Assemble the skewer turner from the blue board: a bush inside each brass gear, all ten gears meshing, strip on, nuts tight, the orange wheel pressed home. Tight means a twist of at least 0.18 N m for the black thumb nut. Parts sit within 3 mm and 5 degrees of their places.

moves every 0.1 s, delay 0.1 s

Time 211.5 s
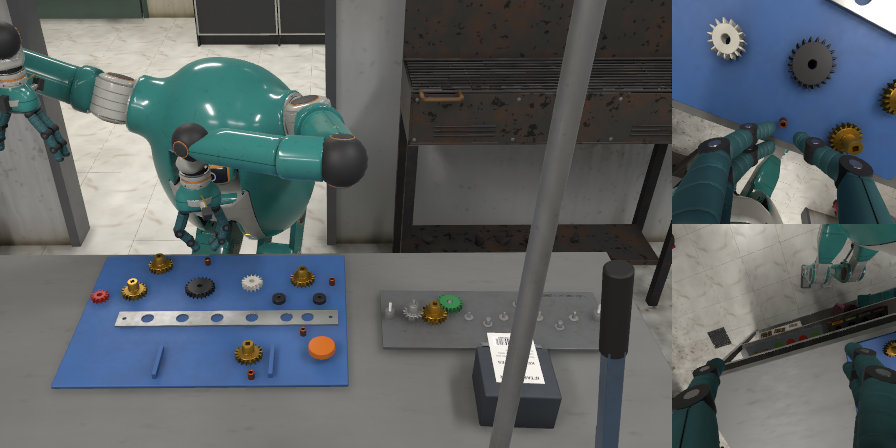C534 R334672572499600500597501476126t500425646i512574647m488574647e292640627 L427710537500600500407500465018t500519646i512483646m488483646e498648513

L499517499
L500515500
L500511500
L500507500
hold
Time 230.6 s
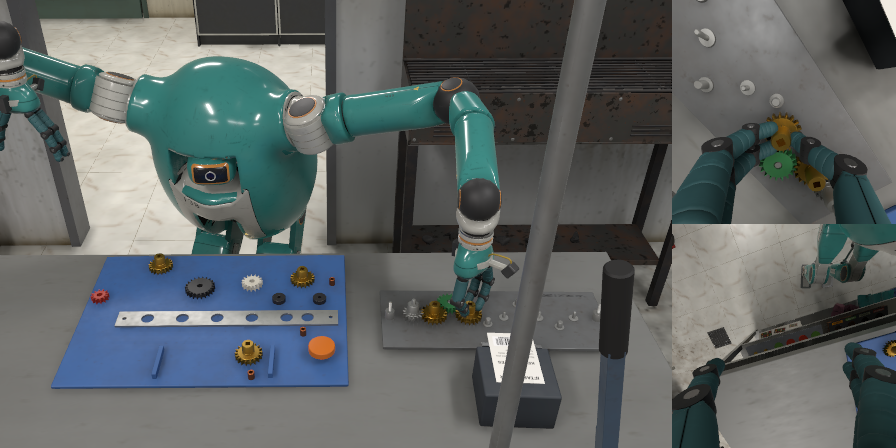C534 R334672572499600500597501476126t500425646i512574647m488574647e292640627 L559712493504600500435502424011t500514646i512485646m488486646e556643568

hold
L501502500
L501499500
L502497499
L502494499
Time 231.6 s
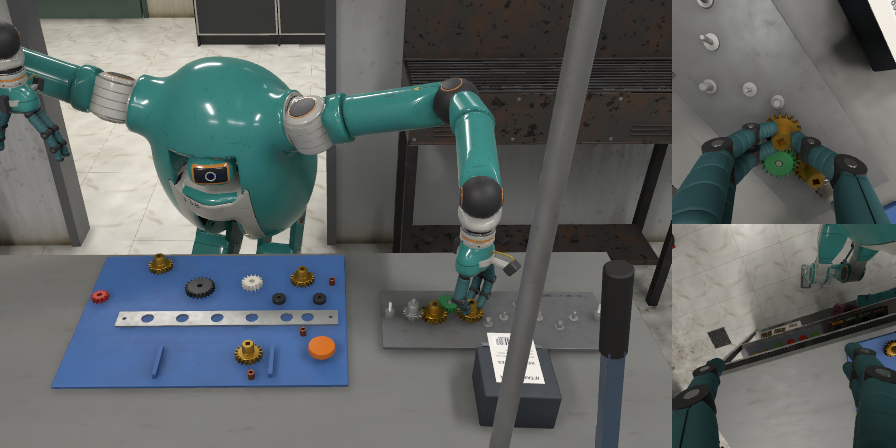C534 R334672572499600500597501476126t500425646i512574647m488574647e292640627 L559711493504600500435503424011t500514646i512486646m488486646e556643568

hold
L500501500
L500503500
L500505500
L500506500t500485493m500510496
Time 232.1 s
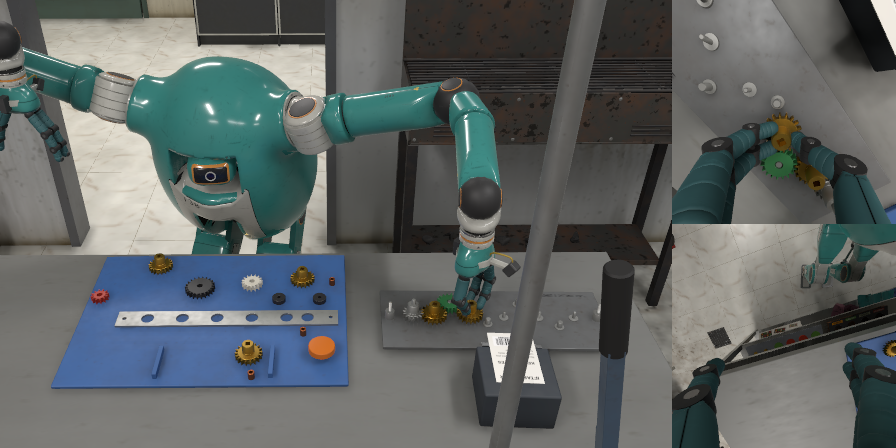C534 R334672572499600500597501476126t500425646i512574647m488574647e292640627 L559711493504600500435503424011t500514646i512486646m488486645e556643568

L500507500
hold
L501500499500500500500
L500500500
hold
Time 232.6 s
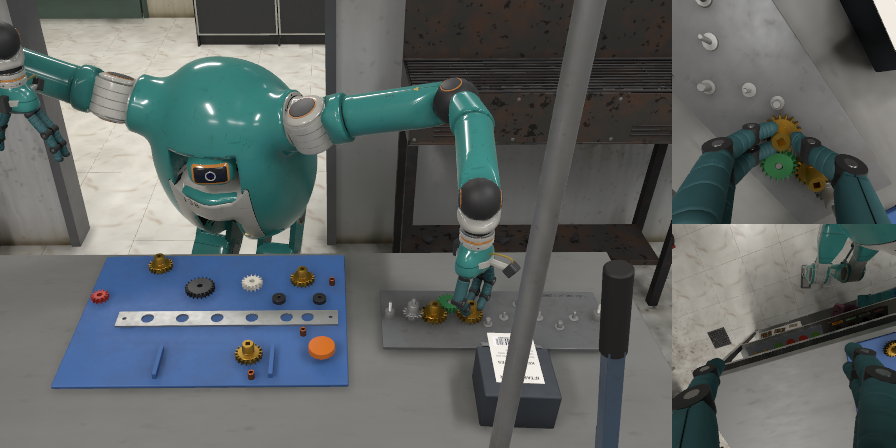C534 R334672572499600500597501476126t500425646i512574647m488574647e292640627 L559712493504600500435503424011t500514645i512486646m488486645e556643568

hold
hold
hold
L500500500
L499499501
L499498501
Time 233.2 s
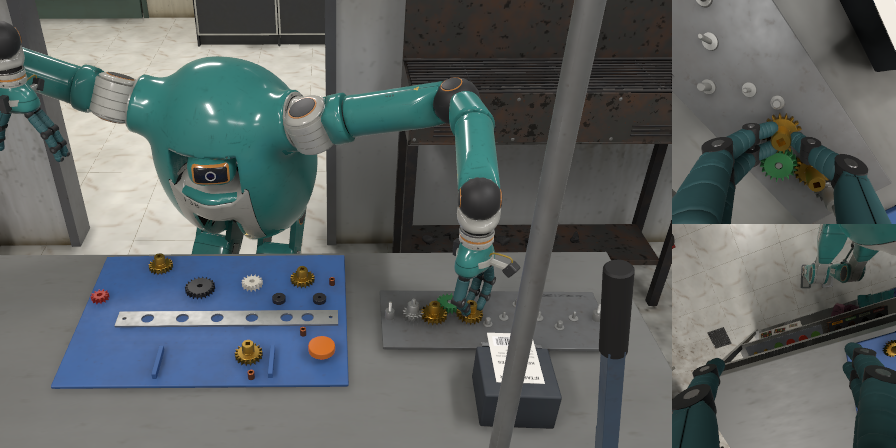C534 R334672572499600500597501476126t500425646i512574647m488574647e292640627 L559711493504600500435503424011t500514645i512486646m488486645e556643568

L499498501
hold
hold
hold
L500501500
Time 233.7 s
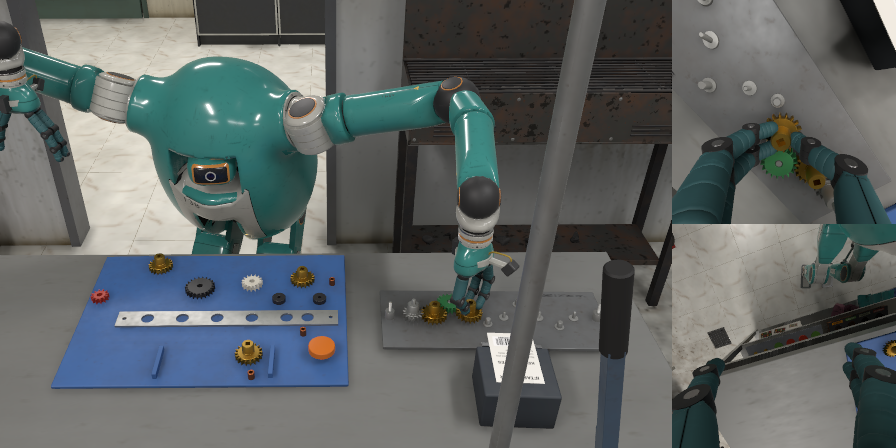C534 R334672572499600500597501476126t500425646i512574647m488574647e292640627 L559711493504600500435503424011t500514645i512486646m488486645e556643568

L500504500
L500505500
L500505500
L500506501
hold
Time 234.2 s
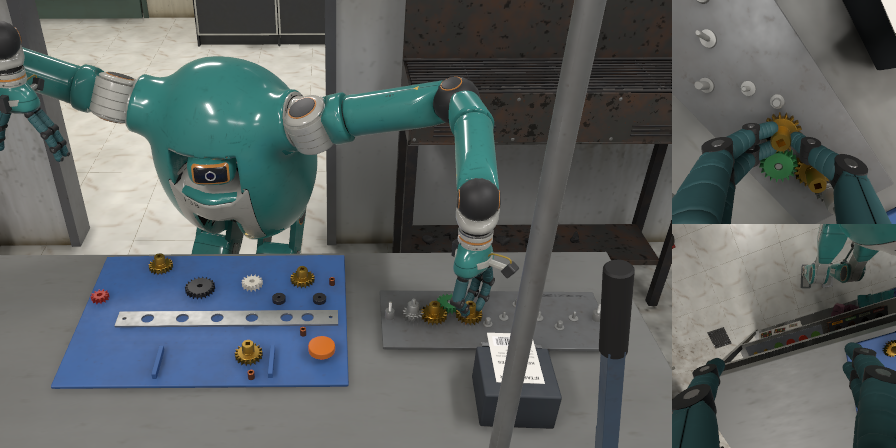C534 R334672572499600500597501476126t500425646i512574647m488574647e292640627 L559712493504600499435502424011t500514645i512486646m488486645e556643568

L501500499500500500500
L500500500
hold
hold
L500501500501500500500
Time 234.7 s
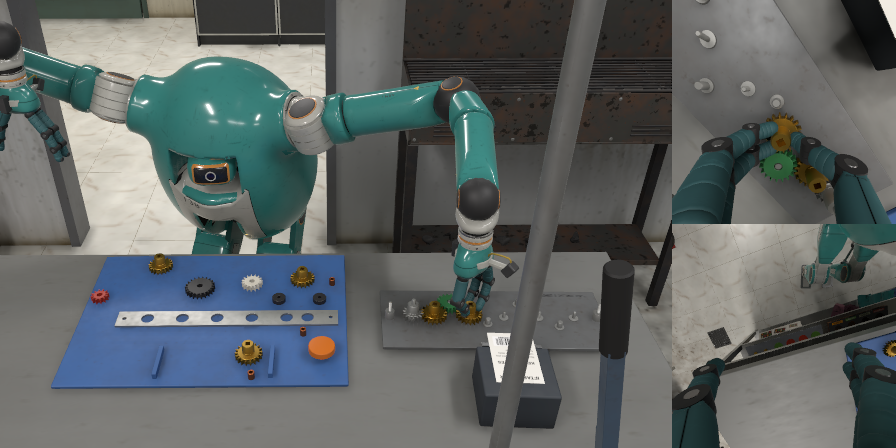C534 R334672572499600500597501476126t500425646i512574647m488574647e292640627 L559712493504600499435502424011t500514645i512486646m488486645e556643568

hold
L500500500500500500500
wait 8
Lt500491496i500509496m500507498
Lt500498499i500502499m500502499
Lt500501500i500499500m500499500
Lt500502500i500498500m500497500
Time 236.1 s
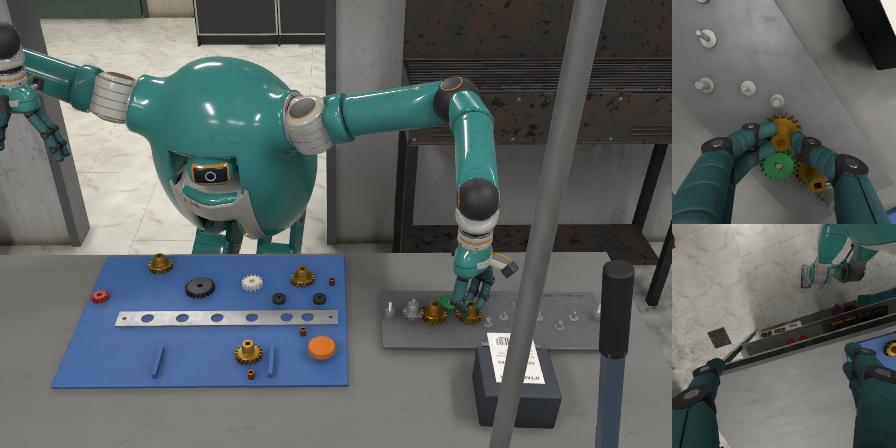C534 R334672572499600500597501476126t500425646i512574647m488574647e292640627 L559712493505600499435502424013t500515645i512485646m488485646e556643568

Lt500503500i500497500m500496500
Lt500506500i500495500m500495500
Lt500512500i500488500m500488500
Li500490500m500491501
Lt500507500i500493500m500494501
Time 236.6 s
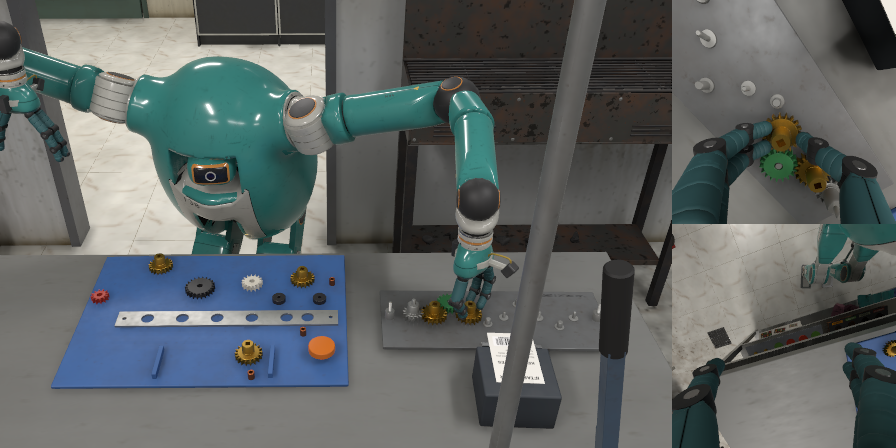C534 R334672572499600500597501476126t500425646i512574647m488574647e292640627 L559712493504600499435502424034t500526646i512475646m488474646e556643568

Li500498500
L500498500
L500490500
L496481500
L482473501
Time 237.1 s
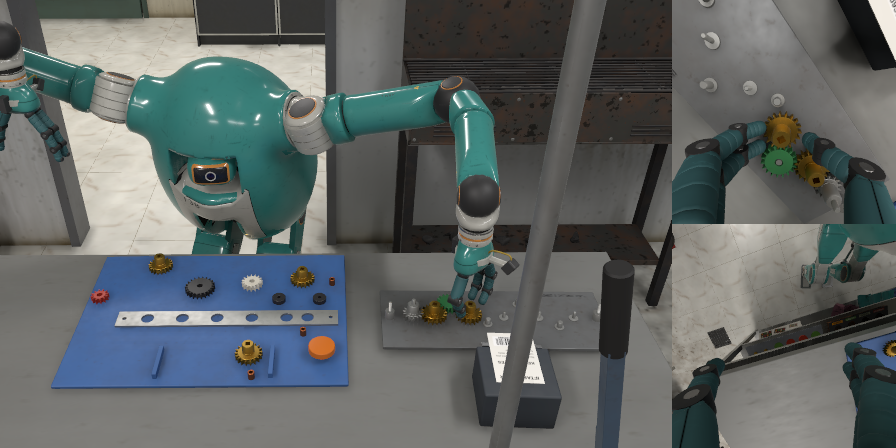C534 R334672572499600500597501476126t500425646i512574647m488574647e292640627 L558708493504600499435502424039t500529646i512473646m488473647e556643569

L465472503501500501500
L448483505
L437494506
L433500506500499500500
L433500506500498501500
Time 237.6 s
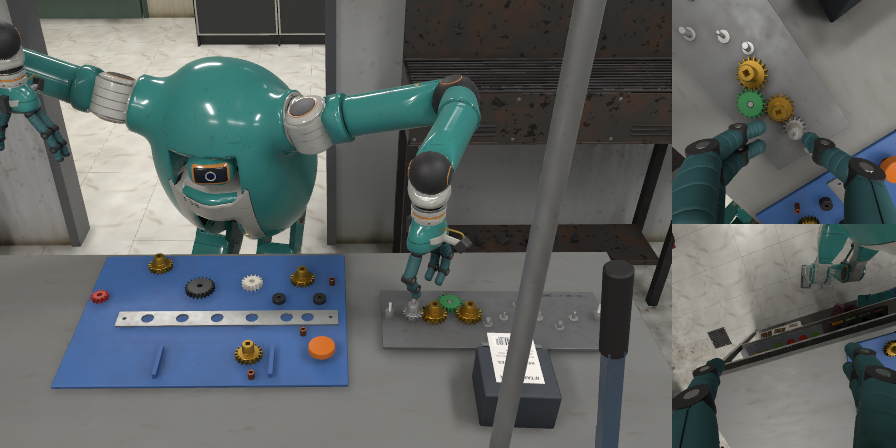C534 R334672572499600500597501476126t500425646i512574647m488574647e292640627 L531700496504600500436502424039t500529646i512473646m488473647e555642566

L433500506
L434500506501499501500
L434501506501499501500
L433500506500498501500e480504462
L433500506500498501500e476504460
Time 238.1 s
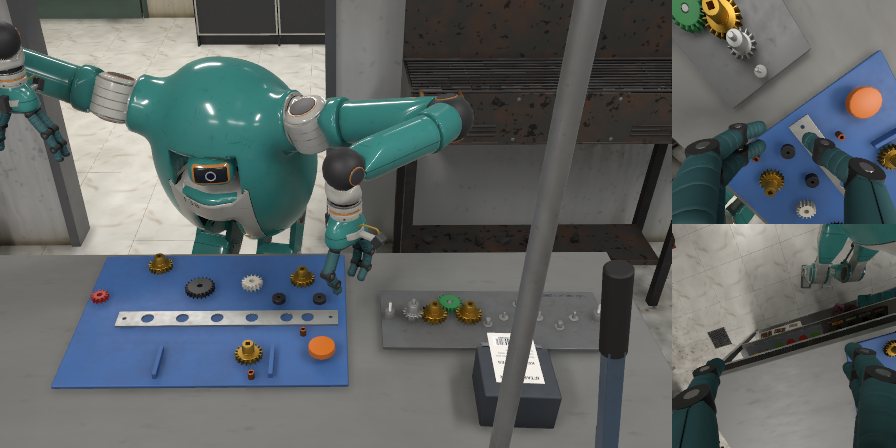C534 R334672572499600500597501476126t500425646i512574647m488574647e292640627 L494701499503600500438502422039t500529646i512473646m488473647e548646549

L435499505e470505458
L434501505501499501500e465506457
L434500505500498501500
L434500506
L434500506500499501500
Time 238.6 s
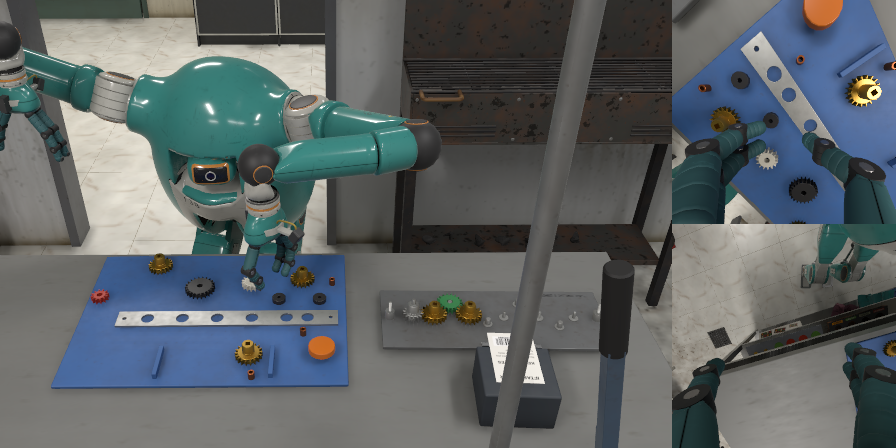C534 R334672572499600500597501476126t500425646i512574647m488574647e292640627 L458700502503600500440502420039t500529646i512473646m488473647e527648526

L433500505500498502500e446502468
L433500505e442499474
L434500505e440500479
L434500505499499501500e439498485
L433500505499498501500e436498490
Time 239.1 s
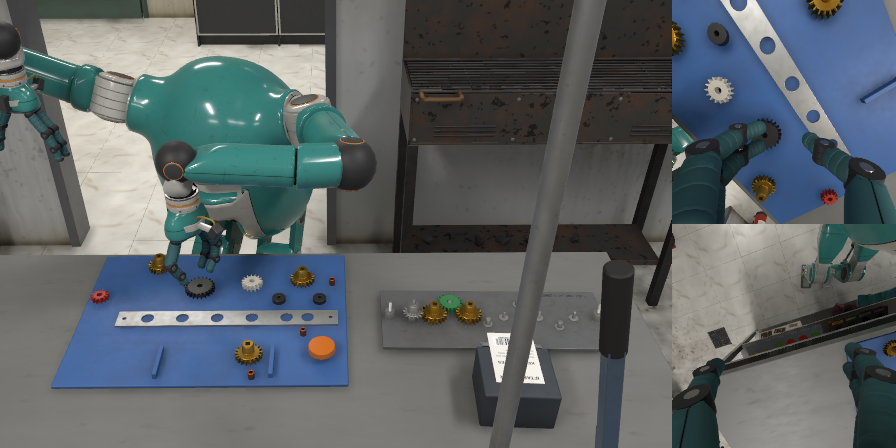C534 R334672572499600500597501476126t500425646i512574647m488574647e292639627 L422701505501600500441501419039t500529646i512473646m488473647e495649513

L434499505
L434501505500499501500
L434500504
L438504504
L449508504499500501500
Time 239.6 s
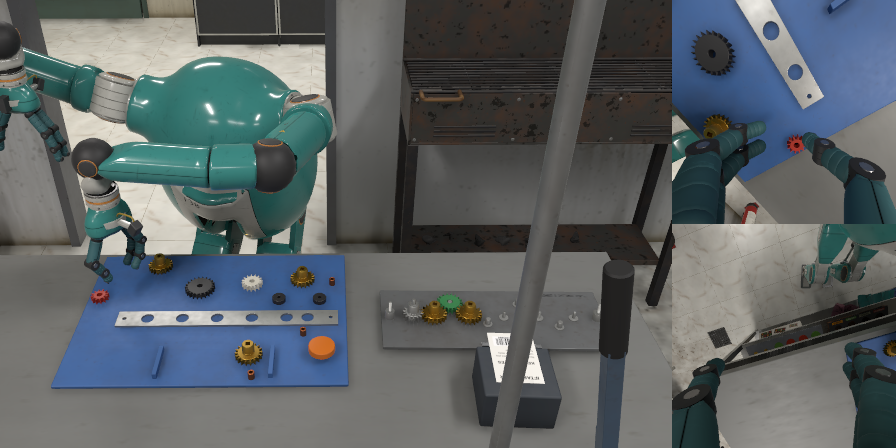C534 R334672572499600500597501476126t500425646i512574647m488574647e292640627 L386701508501600501443501418039t500529646i512473646m488473647e460649514

L471514502
L490515500
L500510499
hold
hold
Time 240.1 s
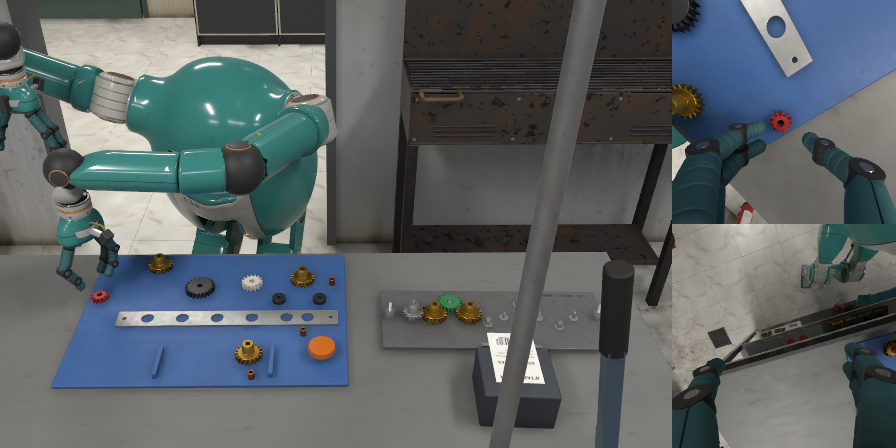C534 R334672572499600500597501476126t500425646i512574647m488574647e292640627 L379707508500600500443500418039t500529646i512473646m488473647e453652516

hold
hold
L500506501
L500512502
L501517502
L501518501
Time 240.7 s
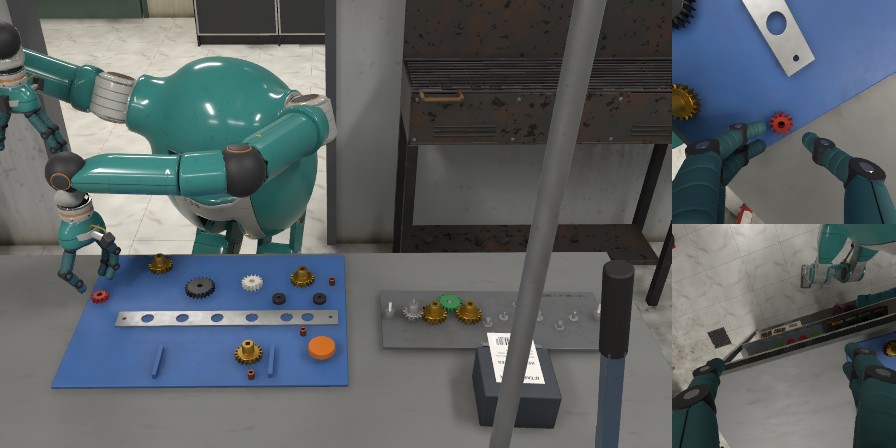C534 R334672572499600500597501476126t500425646i512574647m488574647e292640627 L379710509500600500443500418039t500529646i512473646m488473647e453654516

L500517501
L500514501
L500510500
L500507500
hold
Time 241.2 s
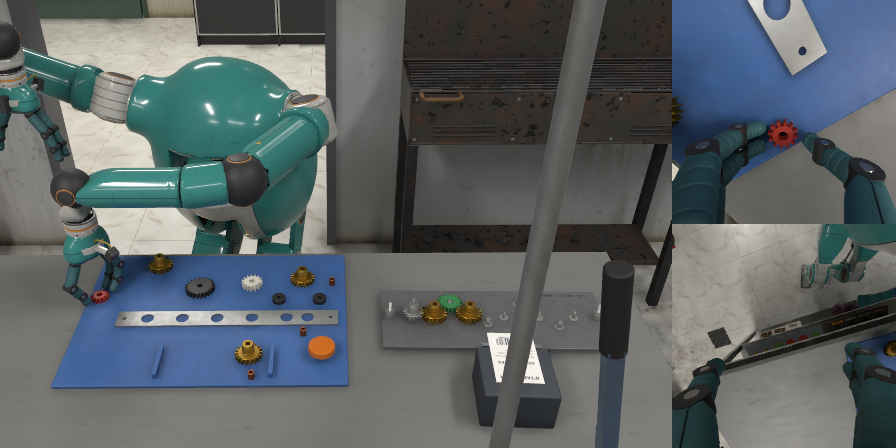C534 R334672572499600500597501476126t500425646i512574647m488574647e292640627 L379717509500600500443500418039t500529646i512473646m488473647e453658515

hold
Lt500496500i500504500m500504500
Lt500495500m500505500
Lt500495500i500504500
Lt500495500i500504500m500505500
Lt500495500i500504500m500505500
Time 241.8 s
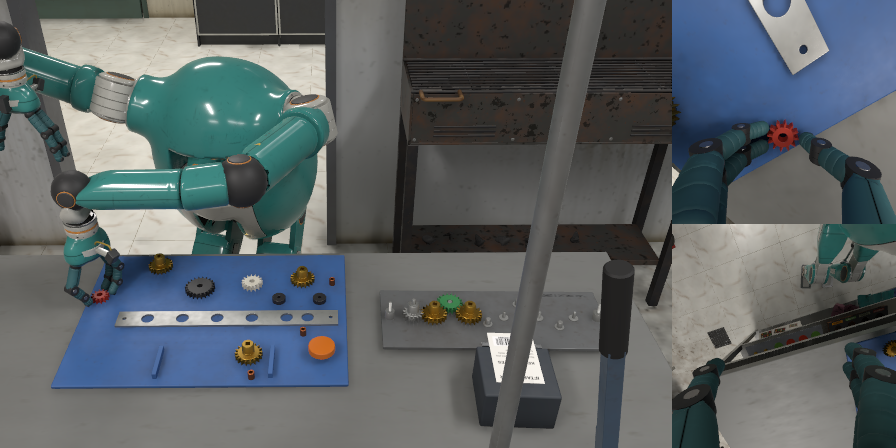C534 R334672572499600500597501476126t500425646i512574647m488574647e292640627 L379718509500600500443500418030t500524645i512476646m488477647e453658515

Lt500499500i500499500m500505500
Lt500501500i500499500m500505500
Lt500498499i500501500m500501500
Lt500493498i500505499m500502499
Lt500490497i500507498m500504498
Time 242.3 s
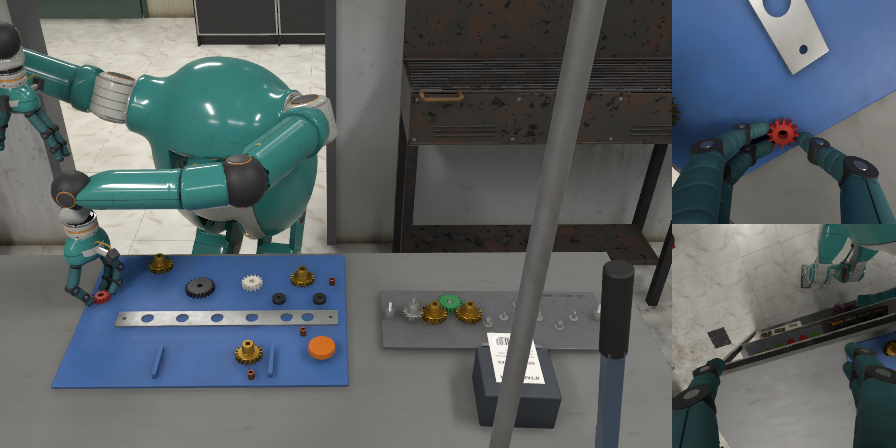C534 R334672572499600500597501476126t500425646i512574647m488574647e292640627 L379718509500600500443500418026t500522645i512476647m488482647e454658515

Lt500491497i500508498m500505498
Li500509498
Lt500493498
hold
hold
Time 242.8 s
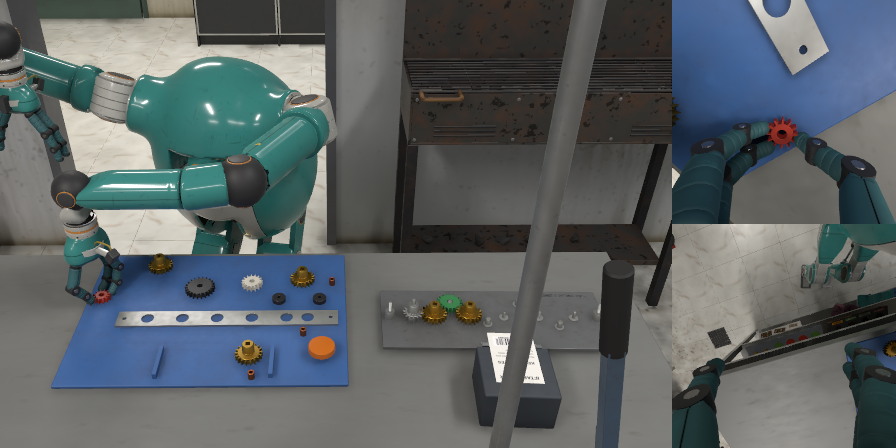C534 R334672572499600500597501476126t500425646i512574647m488574647e292640627 L379718509500600500443500418023t500520645i512477647m488483646e453658515

L500492500
L502482500
L509467499
L520459498500501500500
L539469496500502500500
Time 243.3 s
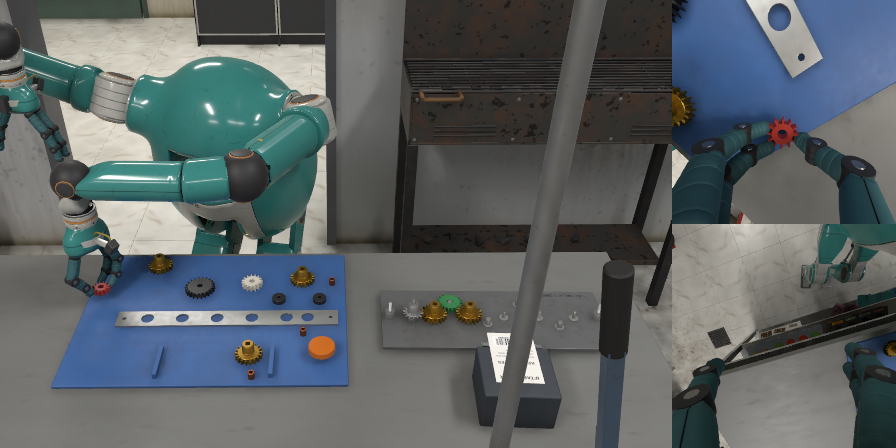C534 R334672572499600500597501476126t500425646i512574647m488574647e292640627 L381708509500600500443500418023t500520645i512477647m488483646e458651515

L557487494500504500500
L566498494501505500500
L567500494501506500500
L566501494501506499500
L566501494501507499500e564498509
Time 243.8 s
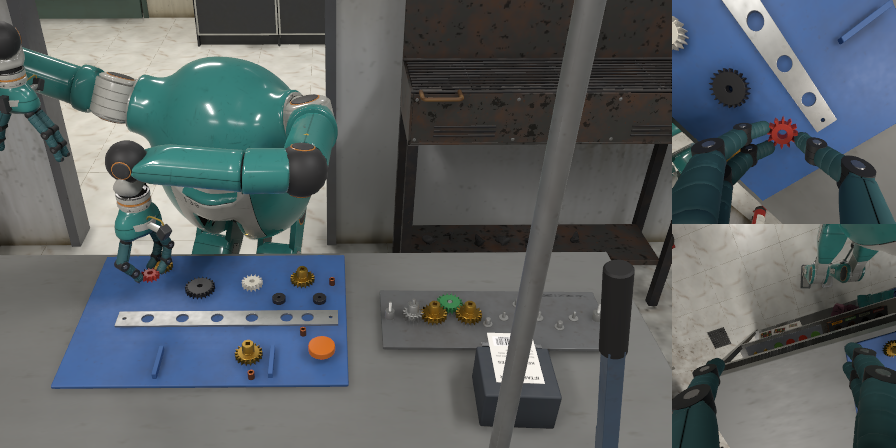C534 R334672572499600500597501476126t500425646i512574647m488574647e292640627 L413702506499600499436499423023t500520645i512477647m488483646e492650512

L566501494501507499500
L566500494500507499500
L565501494500507500500
L566500494501507500500
L566500494501506499500
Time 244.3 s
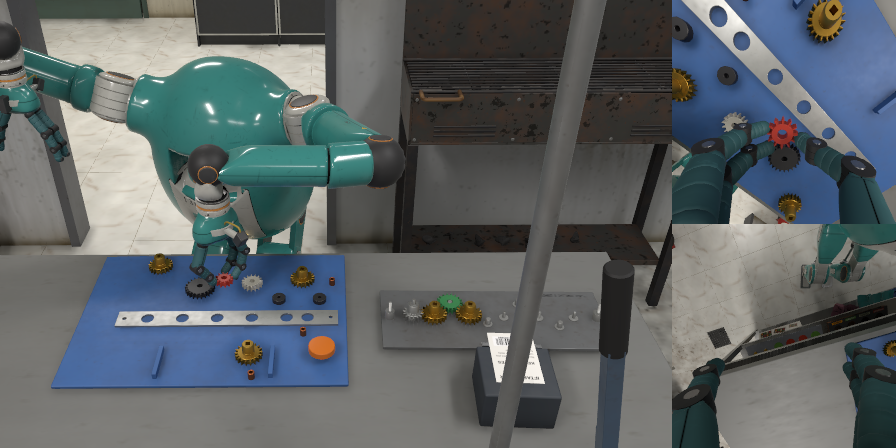C534 R334672572499600500597501476126t500425646i512574647m488574647e292640627 L449702502499600499427499432023t500520645i512477647m488483646e525650524

L565500494500506499500
L565500493500507500500
L565501493500507500500
L566501493500507499500
L565500493500507499500
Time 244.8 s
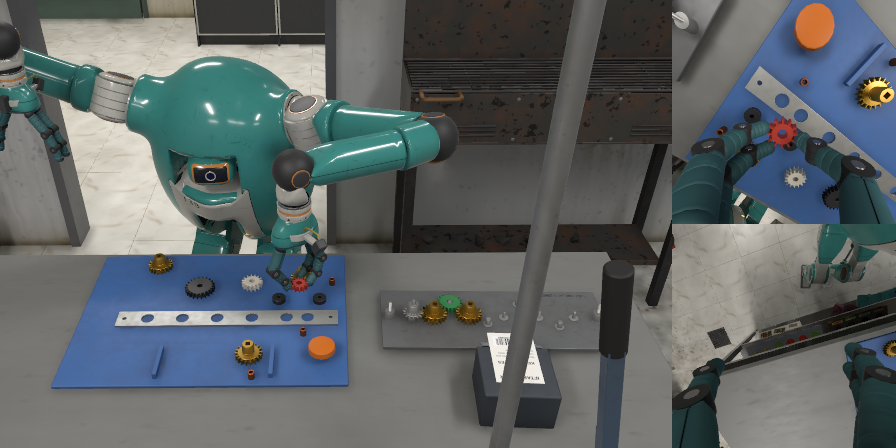C534 R334672572499600500597501476126t500425646i512574647m488574647e292640627 L485702499499600500419499442023t500520645i512477647m488483646e547647546

L566500493500507499500
L566500493500507499500
L565500493500507500500
L566500493500507500500
L565500493500507499500
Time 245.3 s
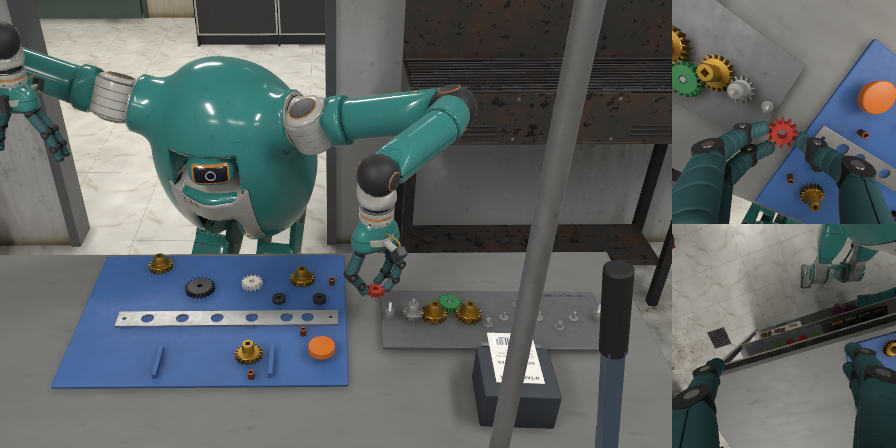C534 R334672572499600500597501476126t500425646i512574647m488574647e292640627 L521702495499600500412499452023t500520645i512477647m488483646e555642564

L566500493500506499500e504500513
L566500493499505499500
L565501492499505499500
L559509494
L548517495500502499500
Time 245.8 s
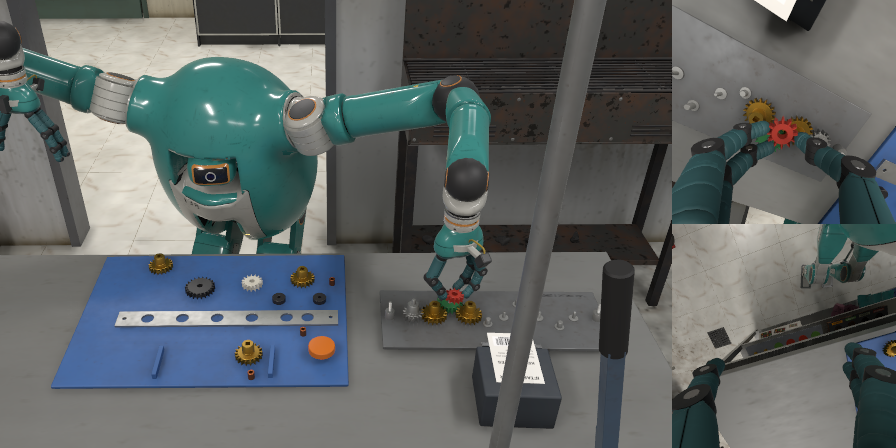C534 R334672572499600500597501476126t500425646i512574647m488574647e292640627 L556702492499600500408499461023t500520645i512477647m488483646e555643567

L529520497
L509519498
L499512499
hold
hold
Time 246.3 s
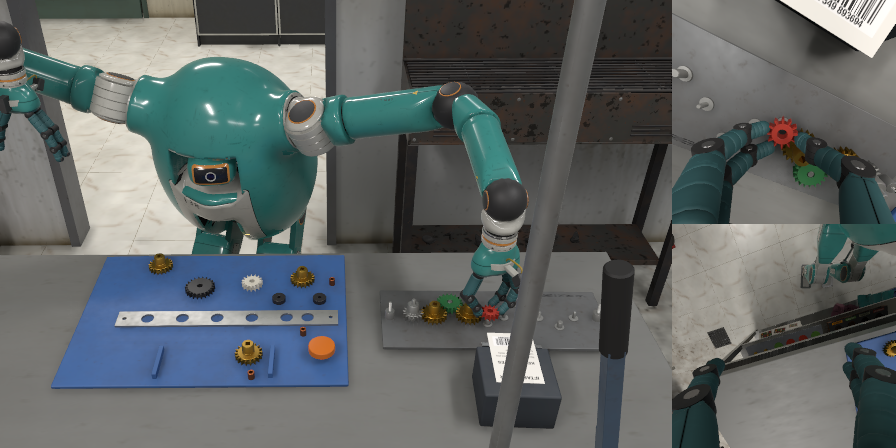C534 R334672572499600500597501476126t500425646i512574647m488574647e292640627 L566711491500600500407500463023t500520645i512477647m488483646e555644565

hold
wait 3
L500501500
L500503500498500499500
L500504500i500509497m500503500
L500505500499499499500
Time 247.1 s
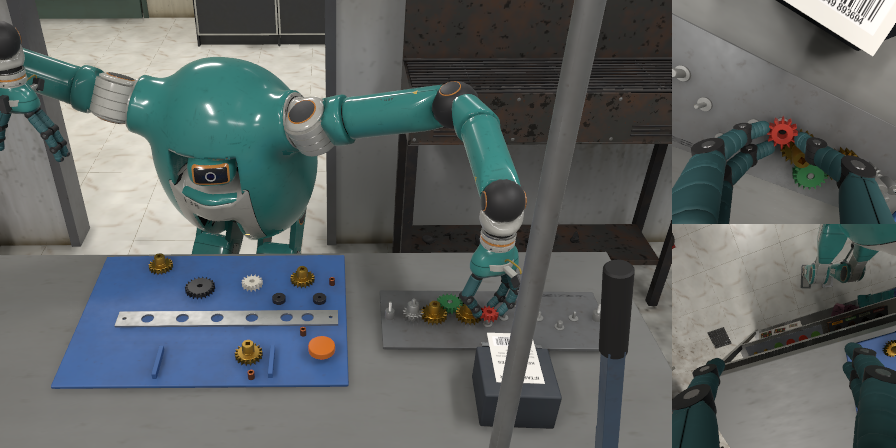C534 R334672572499600500597501476126t500425646i512574647m488574647e292640627 L566712491501600498407500463023t500520645i512477647m488483646e555644566

L500506500
L500506500
L500500500
hold
hold
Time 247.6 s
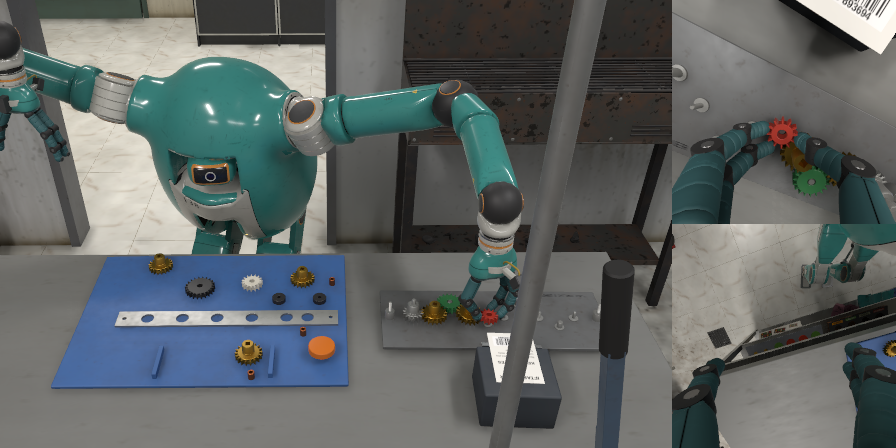C534 R334672572499600500597501476126t500425646i512574647m488574647e292640627 L566713491502600498408501462023t500520645i512477646m488483646e555644566

hold
hold
hold
hold
hold
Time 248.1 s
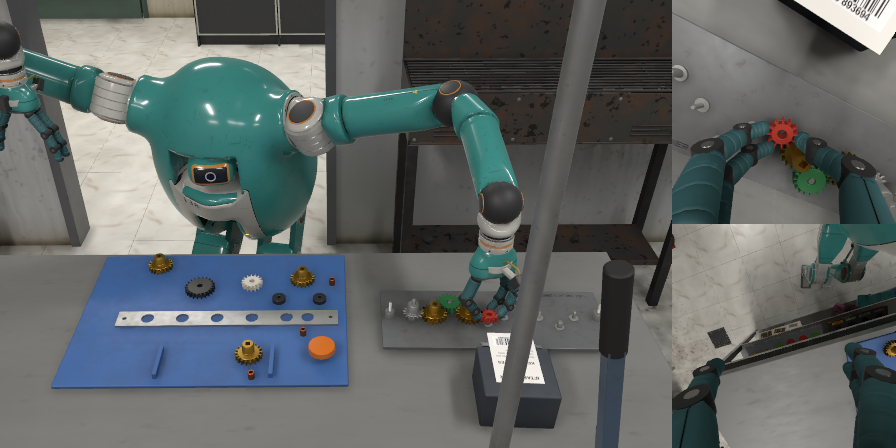C534 R334672572499600500597501476126t500425646i512574647m488574647e292640627 L566713491502600498408501462023t500520645i512477646m488483646e555644566

hold
L500502500
L500504500
L500506500
L500509501
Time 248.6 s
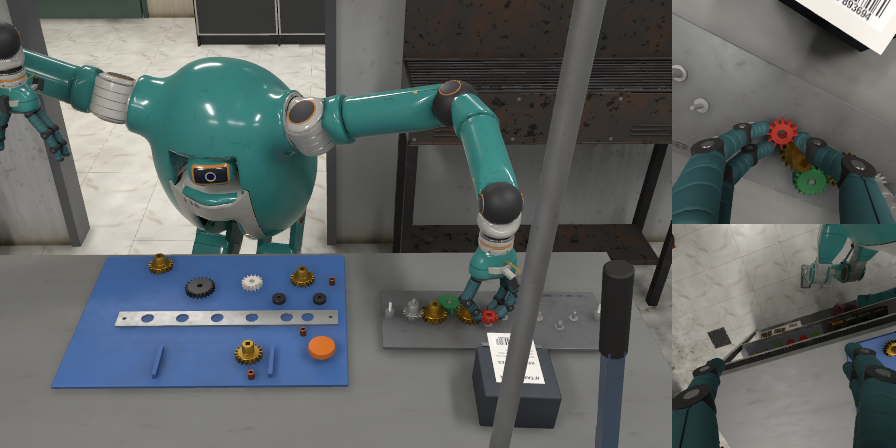C534 R334672572499600500597501476126t500425646i512574647m488574647e292640627 L566713491502600497408500462022t500519645i512477646m488483646e555644566

L500500500
Lt500495499m500505498
hold
hold
hold
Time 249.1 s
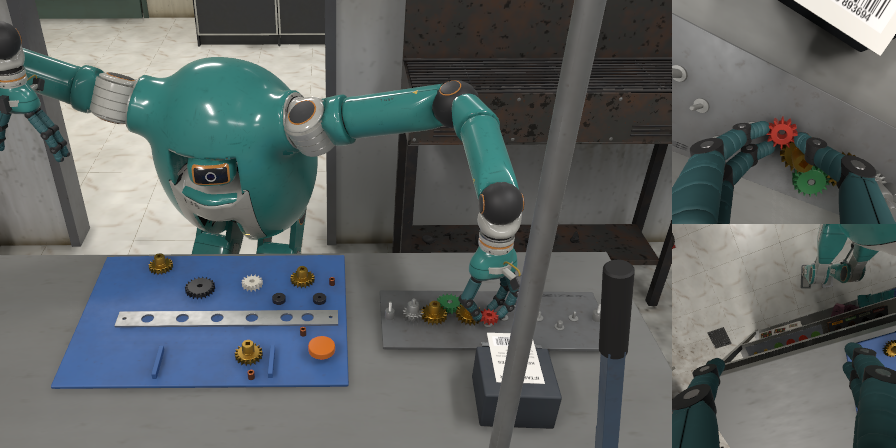C534 R334672572499600500597501476126t500425646i512574647m488574647e292640627 L566713490501600498408501462022t500520645i512477646m488483646e555644566

hold
hold
L500497500
L500494500
L501495500
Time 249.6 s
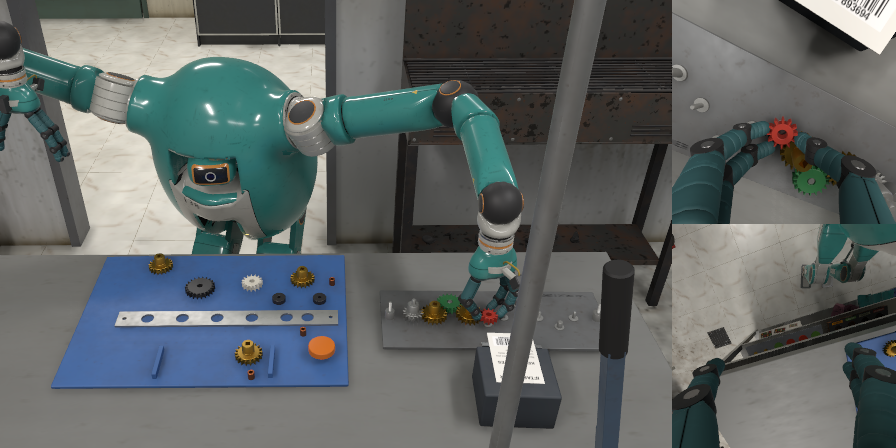C534 R334672572499600500597501476126t500425646i512574647m488574647e292640627 L566712491502600498408501462023t500520645i512477646m488483646e555643566

hold
hold
hold
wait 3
L501501500500501504500
L504502500499501511500
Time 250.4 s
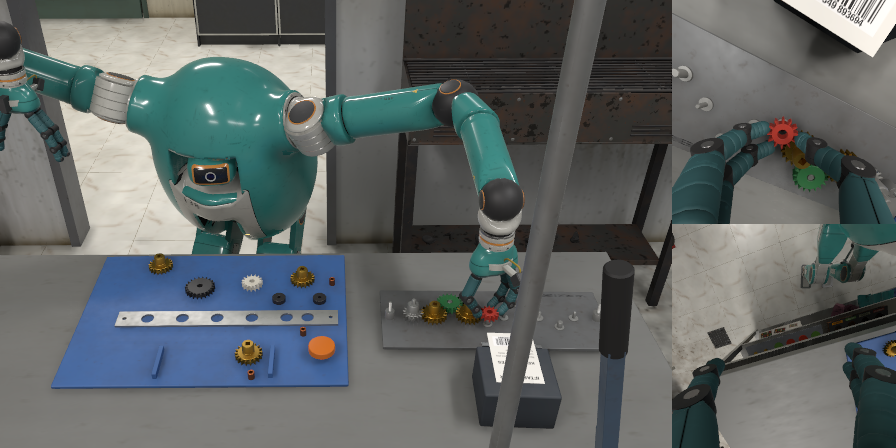C534 R334672572499600500597501476126t500425646i512574647m488574647e292640627 L567711491500600498407499462023t500520645i512477646m488483646e555644566

L505504500499500512500
L503504500
L499503500
L497502500
L497502500500500497500
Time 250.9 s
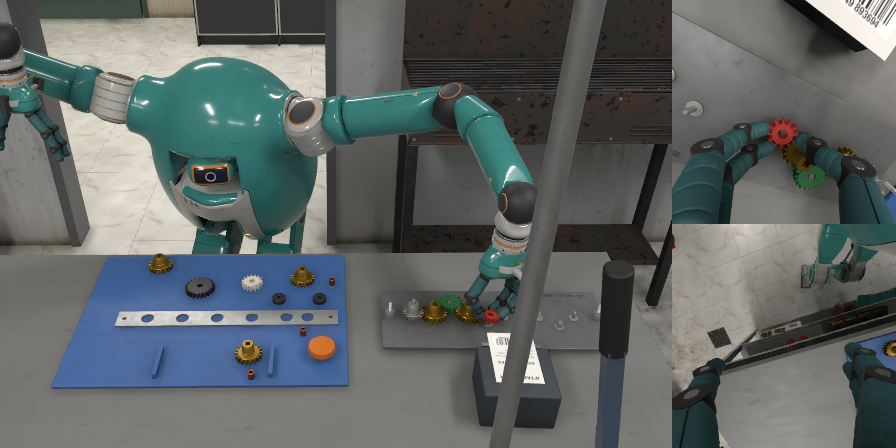C534 R334672572499600500597501476126t500425646i512574647m488574647e292640627 L567713491489599497408489462023t500520645i512477646m488483646e555644565

L498503500501500492500
L498504500501500491500
L499505500501501493500
L501500500500500503500
L501501500
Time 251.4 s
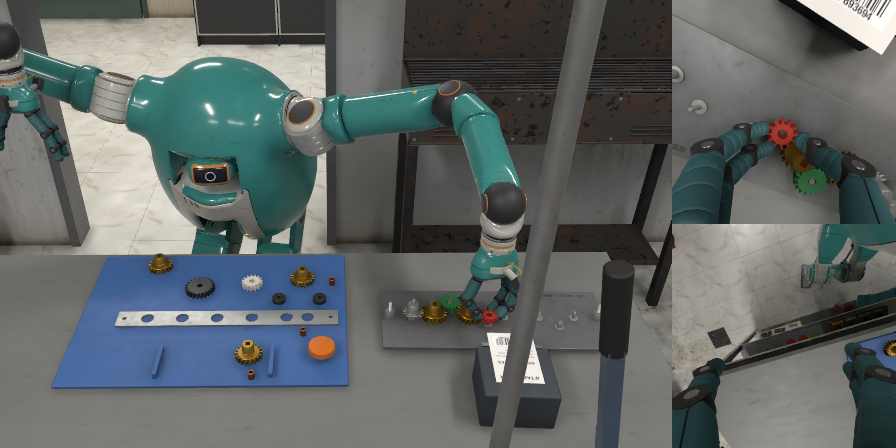C534 R334672572499600500597501476126t500425646i512574647m488574647e292640627 L567713491497600497407496462022t500520645i512477646m488483646e555644565

hold
hold
hold
hold
hold
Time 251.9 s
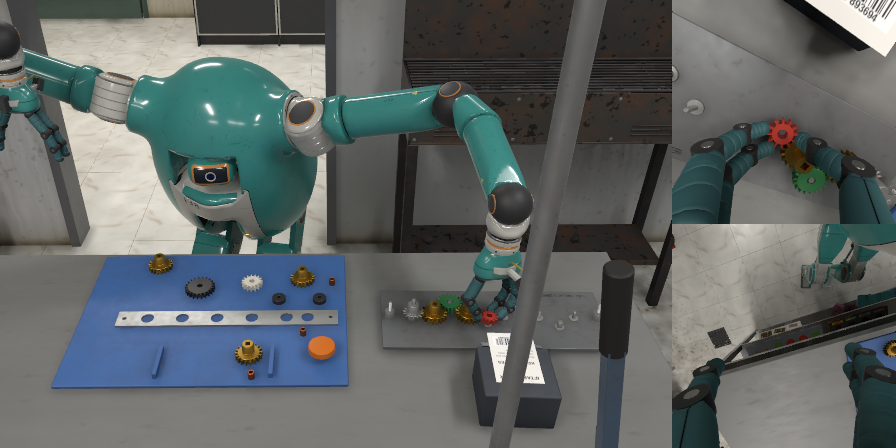C534 R334672572499600500597501476126t500425646i512574647m488574647e292640627 L567713491495600497408494462023t500520645i512477646m488483646e555644565

L500500500500500499500
L500500500500500497500
L500502500
L499504500
L500506500
L500508500
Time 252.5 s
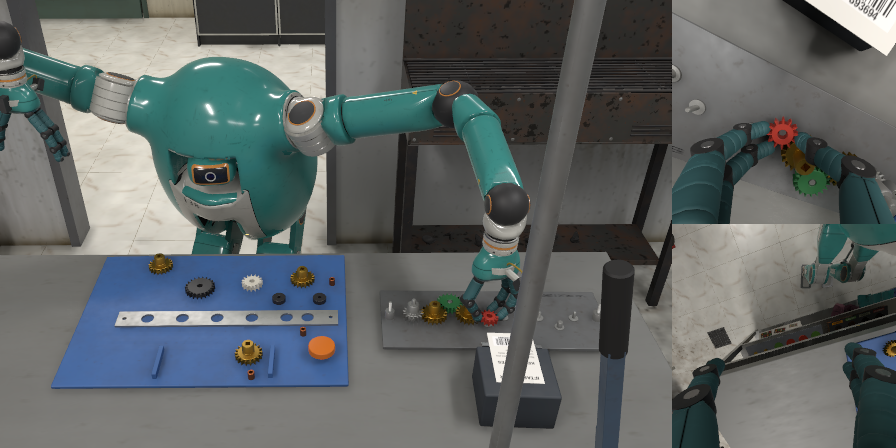C534 R334672572499600500597501476126t500425646i512574647m488574647e292640627 L567714490497600497408496462022t500520645i512477646m488483646e555644565

L500500500
hold
hold
hold
hold
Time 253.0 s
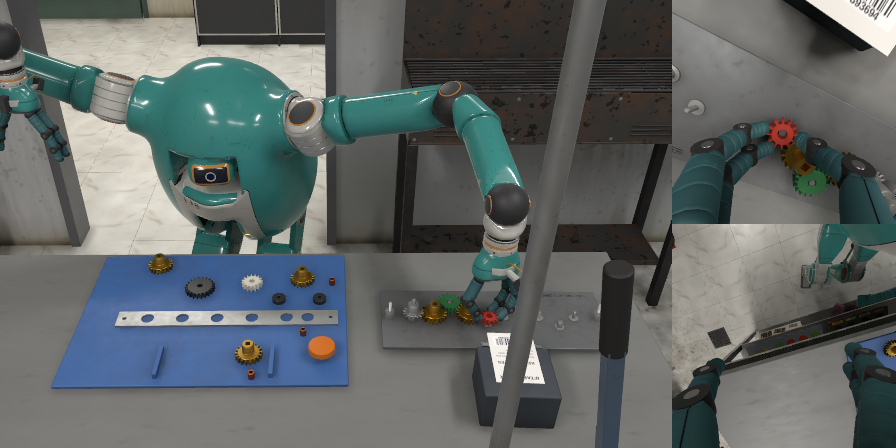C534 R334672572499600500597501476126t500425646i512574647m488574647e292640627 L567714491497600497408496462022t500520645i512477646m488483646e555644565

hold
hold
L500496500
L500491500
L500492500
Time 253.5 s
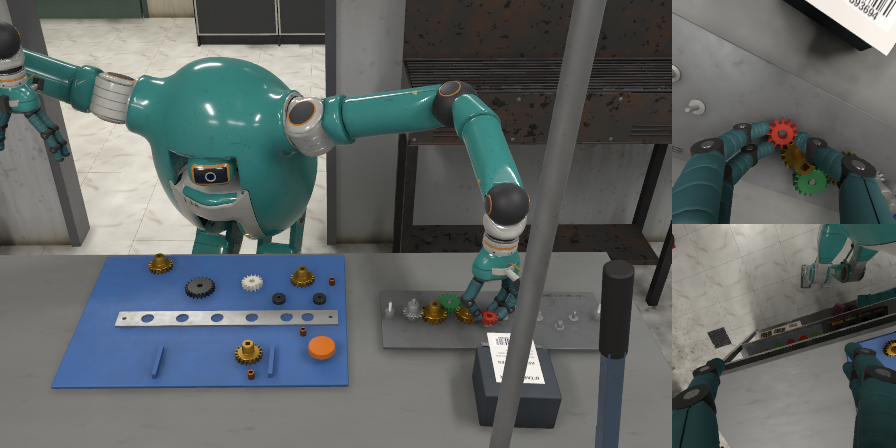C534 R334672572499600500597501476126t500425646i512574647m488574647e292640627 L567713491497600497408496462023t500520645i512477646m488483646e555644566

hold
hold
hold
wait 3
L501501498504493501500
L502502496510479502500
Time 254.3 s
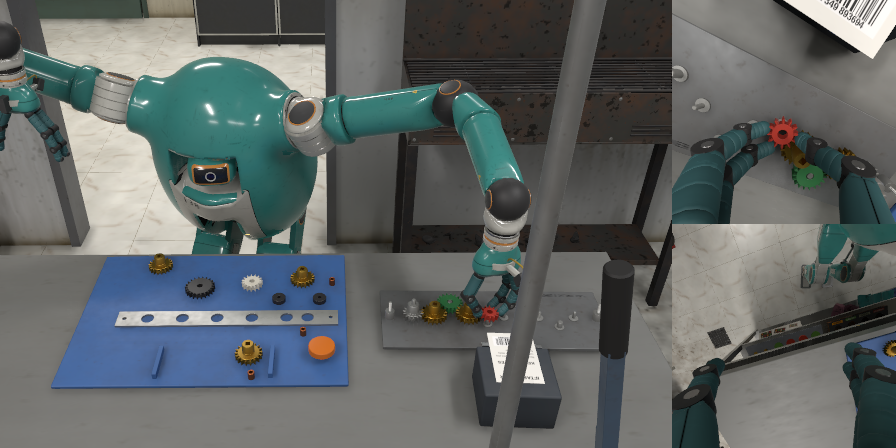C534 R334672572499600500597501476126t500425646i512574647m488574647e292640627 L567711490497600499409497458023t500520645i512477646m488483646e555644564

L501503495511477502500
L500504497506487501500
L499503500
L499502503
L499502503498500498500
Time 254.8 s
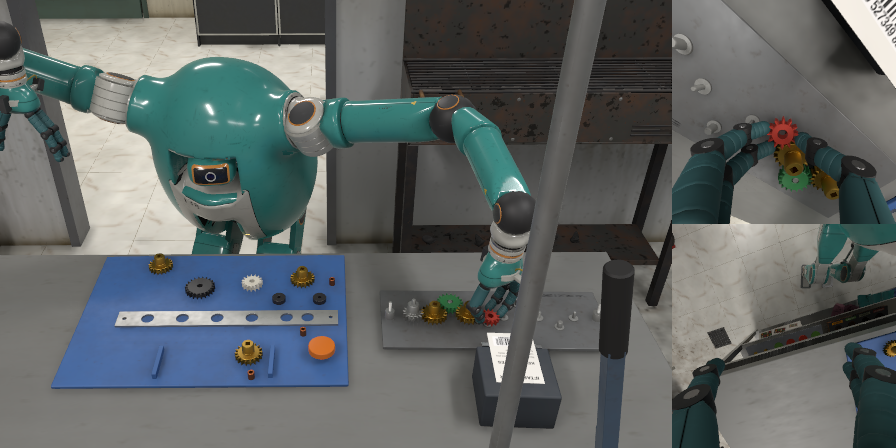C534 R334672572499600500597501476126t500425646i512574647m488574647e292640627 L567713490494599508420500440023t500520645i512477646m488483646e554648558

L499504502493500496500
L499505502491500496500
L499504502493500498500
L499504501497500499500
L500506500
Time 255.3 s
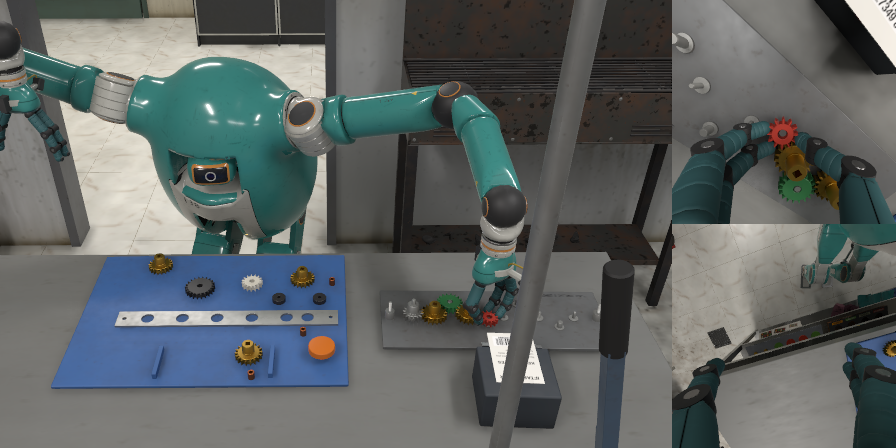C534 R334672572499600500597501476126t500425646i512574647m488574647e292640627 L566715490499600497420498440023t500520645i512477646m488483646e555644565

L500508500
L500499500500500500500
hold
hold
hold
